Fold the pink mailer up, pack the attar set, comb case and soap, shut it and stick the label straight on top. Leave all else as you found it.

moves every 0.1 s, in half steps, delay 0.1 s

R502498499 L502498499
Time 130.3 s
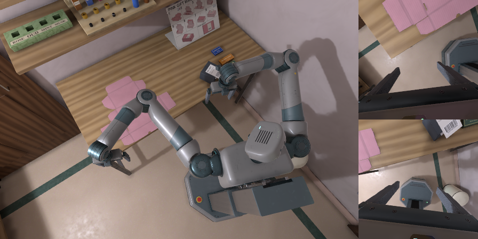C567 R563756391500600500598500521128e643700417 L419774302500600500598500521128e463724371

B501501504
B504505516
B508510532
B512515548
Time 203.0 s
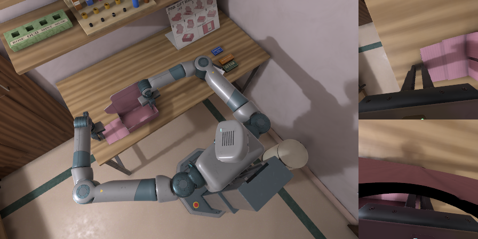C567 R462797399505600504582494557011e539723425 L383800344500600500588500548018e404734261

L512472503532482518500
L514456502533476516500
R503504497e483502486 L517438503522476501500e506482460
Re483496486 L521424508508480483500e502472505
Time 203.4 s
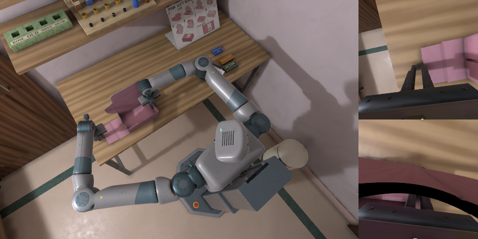C567 R463797399505600504582494557011e539723426 L383797344490599512584501555019e405734252

L529418515498490466500
L538418525494500457500
L546436534500510452500
L553460540509516452500
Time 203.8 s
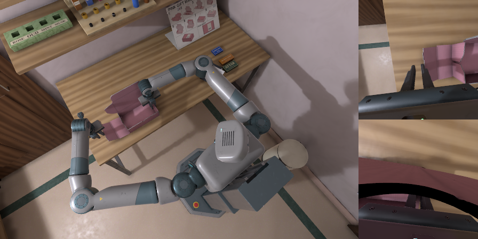C567 R463797399505600504582494557011e539722425 L387786345501599514579491561019e405730254

L552506538517514455500
L548546533521510460505
L540564526522504466500
L534558522520500471515
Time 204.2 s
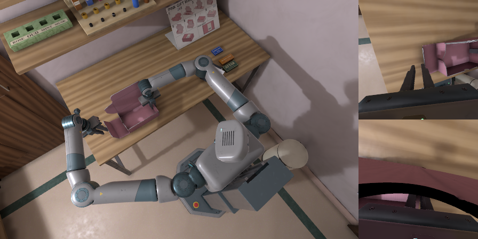C567 R463797399505600504582494557011e539722425 L394784351526595518578469554024e404731259

L533530520521500473500
L537502523521500473518
L544476528520500471500
L553458535519500474514
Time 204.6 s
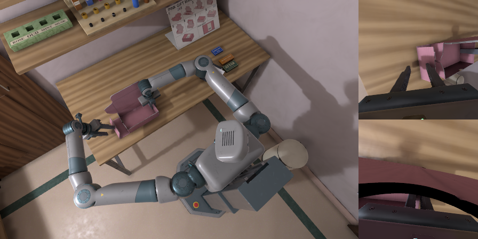C567 R463797399505600504582494557011e539722425 L399791354540587527572451549056e404737257

L564458544513500481500e500502509
L572468546e499498516
L569482545504500494500e497496523
L559494539e498502521
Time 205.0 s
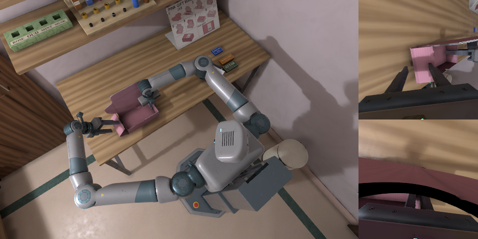C567 R463797399505600504582494557011e539722425 L407785360550580534566440545070e404738258

L541500527
hold
hold
L505498502
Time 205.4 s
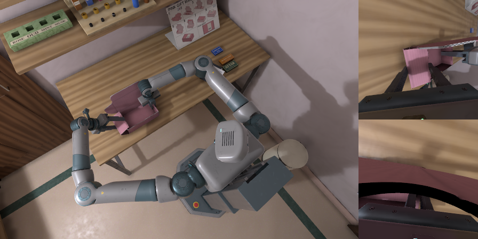C567 R463797399505600504582494557011e539722425 L414785365551579535565439544070e404738260

hold
hold
L509494505
L515492509500500500488
L521490512
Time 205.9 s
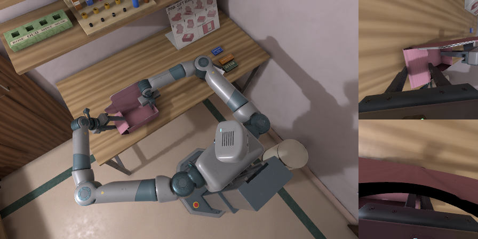C567 R463797399505600504582494557011e539722425 L415785365551579535565438544070e404738260

L521492512499500503478
L518498511495500509500
L515504509490500516492
L514512507483500525500
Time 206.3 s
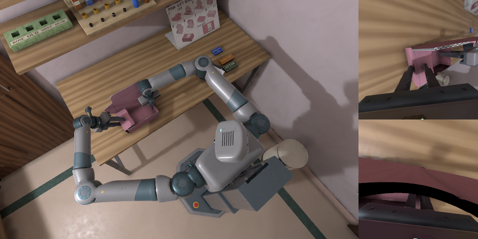C567 R462797399505600504582494557011e539722425 L417784367550580534566440545038e404738261

L511518506477500532503
L511524504473500537500
L508526503472500539504
L506526504471500542500
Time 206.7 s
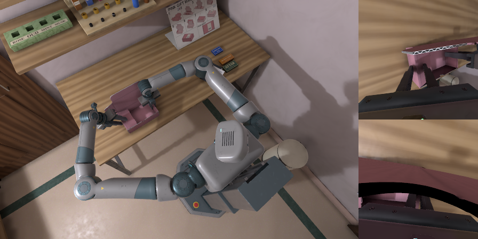C567 R462797399505600504582494557011e539722425 L419786368538589526573454550034e404735266

L505528502470500545500
L503530501470500545500
L502534499470500545500e507474578
L497536497472500544500
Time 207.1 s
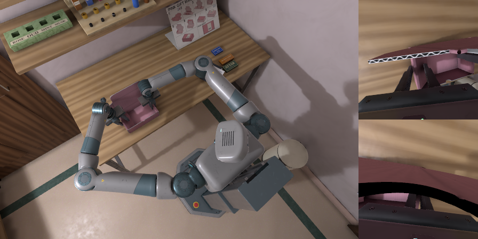C567 R462797399505600504582494557011e539723425 L420790368517598511581480555038e404731276

L494534496473500541500
L492524493480500529500
L490512492488500517495
L489502490
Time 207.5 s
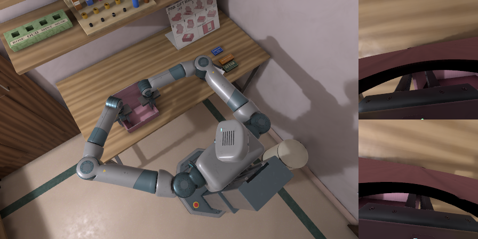C567 R462797399505600504582494557011e539722425 L419795368496600497582505556038e405728286

L490498492499500503491
L490498492
L490500492497500503490
L490502493498500505490
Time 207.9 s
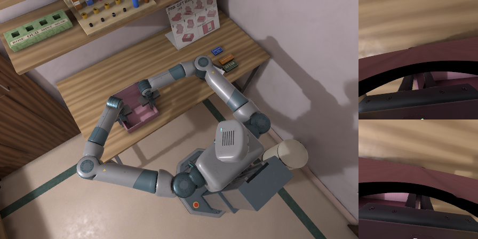C567 R462797398505600504582494557011e539722425 L418796367495600496582507556027e405727286

L493506494498500505490
L496512495498500505490
L499520498
L502526499497502503495
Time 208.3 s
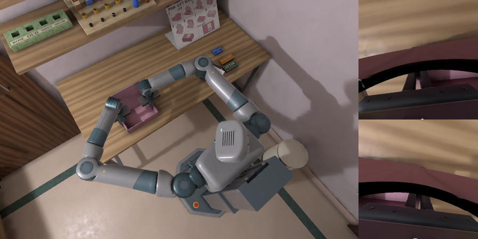C567 R462797398505600504582494557011e539722425 L417796366494600496582507557013e405727285

L502528499
L502528499
L501524497495500504500
L501516497
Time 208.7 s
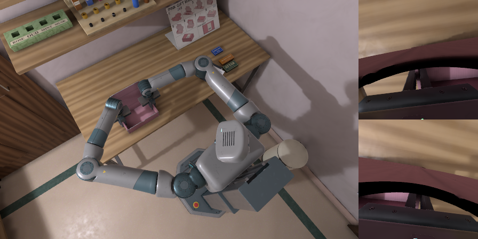C567 R462797398505600504582494557011e539722425 L417796366495600497582506556012e405728285

L501506497
L501504497
hold
hold
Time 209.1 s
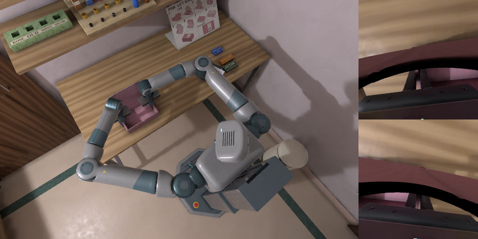C567 R462797398505600504582494557011e539722425 L417797366495600497582506557011e405728285

hold
R505496502504500494513 L502498499495502504513
R505486502 L502486499
R503452501 L502452499
R504416500 L501414497
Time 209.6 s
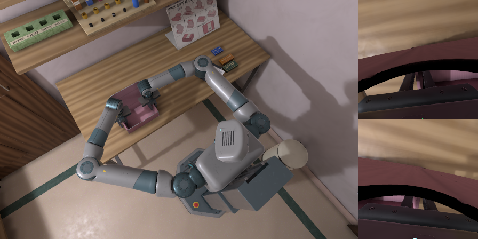C567 R463797399506600505582492557024e538722424 L416797366494600496582507556024e405728285

R510382502 L497382493
R521368508501500502513 L492370486498496501503e506438493
R547382527507500510500 L487390482499484498500
R576410547512500521514 L486422480500470496504
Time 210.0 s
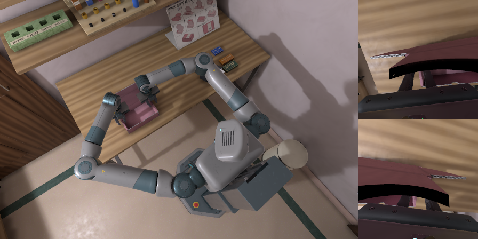C567 R463783399507600505582491557037e539713424 L416782365493600496582508556027e406721285

R604446565518500529500 L486452480500458491500
R619472578519500531508 L487470482500450491503
R629490580515500524500 L486478480499446489500
R633496580508498514507e660500566 L484484479500446491504
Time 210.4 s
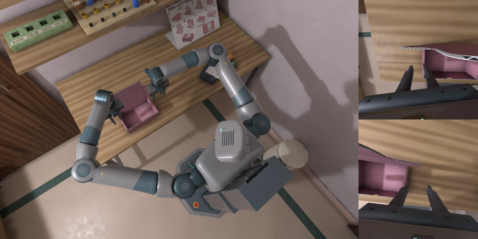C567 R476771407494599514582497557059e557706434 L413772362497600495571505570034e406717282

R636498581 L484486479502446490500
R636498581501496502507 L483488477502446490503
R636500581 L483490477502446490500
R637500583499496498507 L484490479502446490503
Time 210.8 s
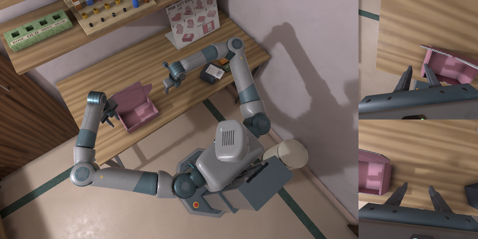C567 R496771420487598517582500558073e582706443 L410770359504600496548502588041e405717278

R638500582 L484492479502446490500
R638498582499496498508e654522509 L484492479501448488504e500498471
R638498580e654520500 L484492479501448488500e500500471
R636498581500496500507 L481490478502446490503
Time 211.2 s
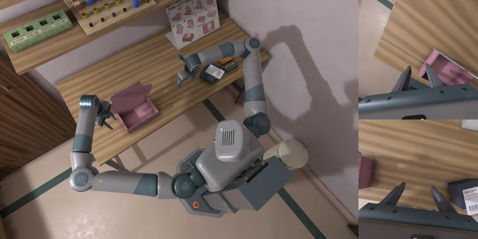C567 R517771432487598517581500559088e607710447 L408769356510599499521499598048e405718273

R636498581 L481490478502446490500
R636498581501496497507 L479492479502446490504
R636498581 L479492479501446488500
R636498581501498497507e628526464 L480492480499446489503
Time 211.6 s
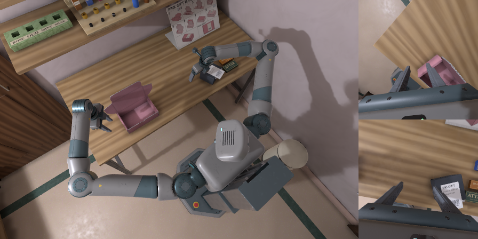C567 R538771445486598516579501561102e631714445 L404768353516599504493498600055e405718268

R637498583500498500500 L479490479500446491500
R637498583500496500507 L482490480502448490504
R636498581 L482490480502448490500
R636498581502496499508 L480492480502450490500
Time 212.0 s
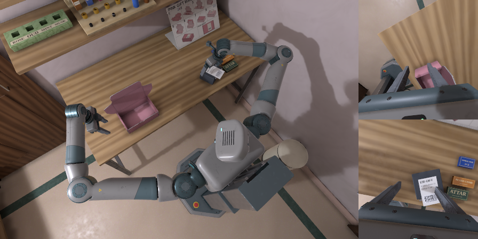C567 R558771457487598516578501562116e651718438 L401767350519598509465499594062e405719262

R636500581 L484494485501462493500
R636502581502498499504
R636508581501498497500
R630518579
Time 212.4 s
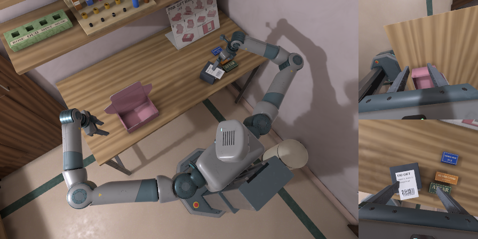C567 R579771470486598516577501564128e666724430 L398766348521597514445500583062e405720258

R618528571
R602534561
R571526540
R540516521
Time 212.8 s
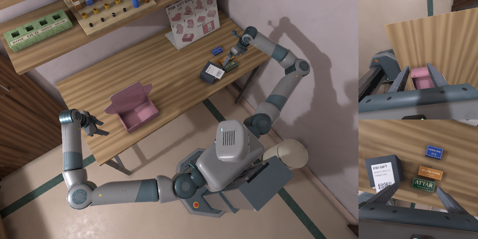C567 R597775481486598515576500565128e675728424 L398766348521597514444500583062e405720258

hold
hold
hold
hold
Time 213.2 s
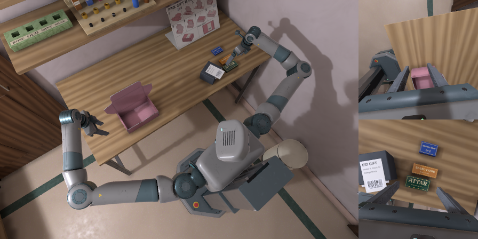C567 R602777484487598516576500565128e677729422 L398766348521597514444500583062e405720258

hold
hold
R501496497
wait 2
R497526499501510502500
R493558503499518503500
R493592503499518503500
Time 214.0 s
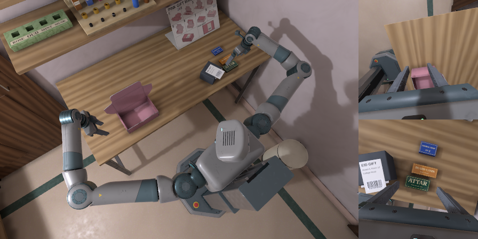C567 R602778484487598516578500563128e677729422 L398766348521597514444500583062e405720258

R495606502
R497600499
R501582497
R501552497e500502500 Le500502504
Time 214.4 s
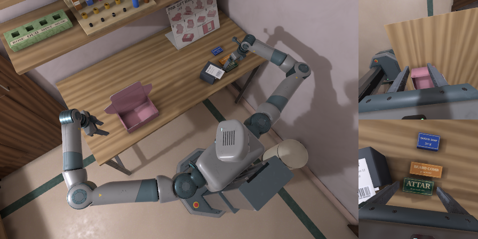C567 R601794485488598516582501558128e677731422 L398766348521597514444500583062e405720258

R501528497 Le501494502
hold
hold
hold
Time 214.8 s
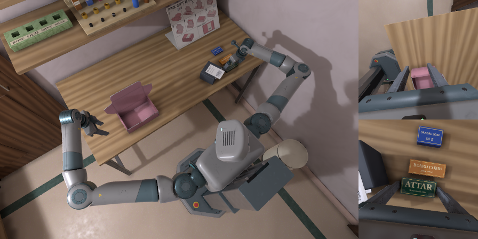C567 R601799485487598517582501558128e678732422 L398766348521597514444500583062e405719257

R501498497500500500481
hold
hold
hold
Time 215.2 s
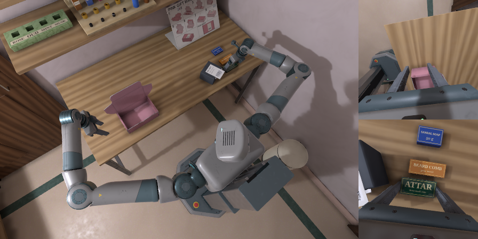C567 R601799485487598517582501558114e678732422 L398766348521597514444500583062e405719257

R499494498
R499482498500500500492
R499464498
R500444500
R502432499
R502442499
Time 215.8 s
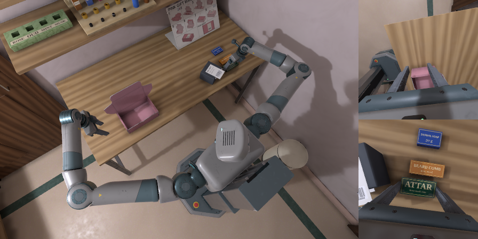C567 R601795485487598517582501558114e678731422 L398766348521597514444500583062e405719257

hold
hold
hold
hold
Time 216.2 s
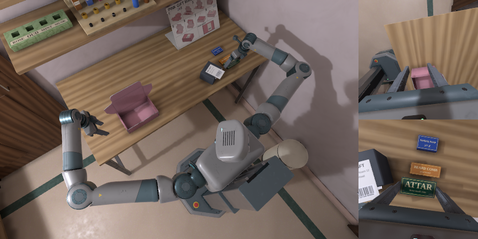C567 R601788485487598517582501558114e677730422 L398766348521597514444500583062e405719257

hold
R499458498
R495420494
R475390483
R451388465
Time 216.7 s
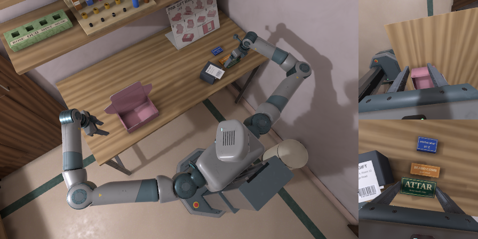C567 R601784485487598517582501558114e677729422 L398766348521597514444500583062e405719257

R419414447e454466534
R394448432e444468541
R379476423e435470545
R374490417500500500500e429470546
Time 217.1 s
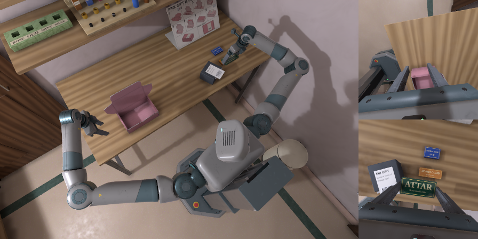C567 R591770479487598517582500557114e671725427 L398766348521597514444500583062e405719257

R372498416
R371498414
R371500414
R371500414
